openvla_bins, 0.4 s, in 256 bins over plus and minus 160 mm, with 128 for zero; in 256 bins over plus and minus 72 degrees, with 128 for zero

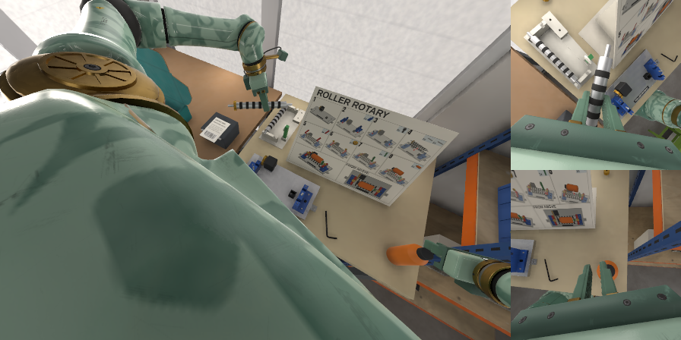R 442 189 443, 15 -2 99, 96 23 -14, 15. L 37 -227 632, 28 57 77, 2 80 -60, 23. Base. Head 50 62. Camera 663, 0 -47 -88

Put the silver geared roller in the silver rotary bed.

128 128 128 128 128 128 36 139 213 116 128 143 156 1 128 128 128 128 128
